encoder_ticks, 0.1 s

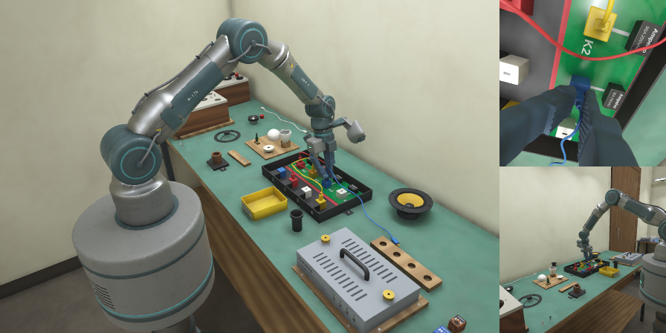R joints 17 54 86 -16 41 107, 612 -219 55, -5 -17 -98, 93 -36 1, 10. Torso joints 253. Base. Camera -367 -792 784, 62 60 -51, 65 -75 -10
2237,2666,3029,1867,2511,3262,10,253,0,0,2048

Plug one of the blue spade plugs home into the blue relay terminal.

2259,2684,3030,1941,2483,3191,0,252,0,0,2048
